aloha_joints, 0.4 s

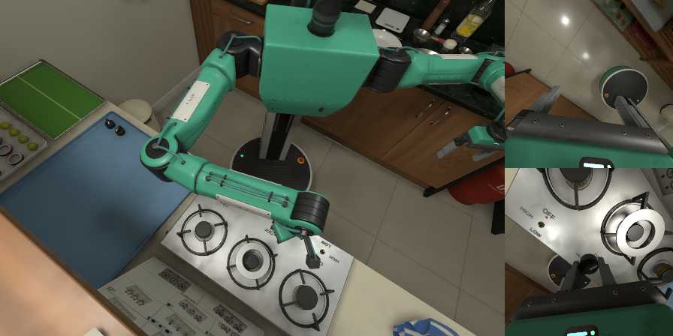R joints 85 23 -78 95 86 -101 46, 583 -49 172, 0 -2 -100, 43 -90 1, 35. L joints 103 105 -81 130 -79 109 -153, 312 505 244, 0 0 -100, 0 -100 0, 110. Torso joints 609. Base. Camera 726 -186 833, -46 4 -89, -6 100 7
[1.804, 1.832, -1.421, 2.267, -1.373, 1.896, -2.679, 1.00, 1.477, 0.394, -1.362, 1.656, 1.494, -1.765, 0.796, 0.32, 0.609, 0.000, 0.000, 0.000]

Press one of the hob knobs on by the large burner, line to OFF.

[1.805, 1.831, -1.421, 2.267, -1.372, 1.896, -2.678, 1.00, 1.466, 0.152, -1.395, 1.420, 1.431, -1.722, 0.630, 0.01, 0.609, 0.000, 0.000, 0.000]
